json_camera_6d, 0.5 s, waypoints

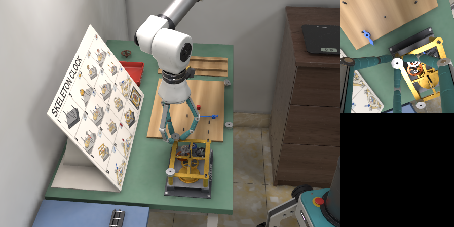R 14 64 1279, 2 76 65, 45 57 -69, 25, tips 0 -19 198, 16 11 198, -16 9 198. Base. Camera 946, -2 -76 -65
{"arm": {"position": [0.014, 0.064, 1.279], "rotation": [0.891, -0.310, 0.333, 0.454, 0.570, -0.685], "gripper": 0.025, "thumb": [0.000, -0.019, 0.198], "index": [0.016, 0.011, 0.198], "middle": [-0.016, 0.009, 0.198]}, "base": [0.000, 0.000, 0.000]}

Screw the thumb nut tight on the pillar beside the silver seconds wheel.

{"arm": {"position": [0.014, 0.063, 1.279], "rotation": [-0.154, -0.639, 0.754, 0.988, -0.116, 0.104], "gripper": 0.031, "thumb": [0.000, -0.021, 0.199], "index": [0.019, 0.012, 0.199], "middle": [-0.019, 0.011, 0.199]}, "base": [0.000, 0.000, 0.000]}
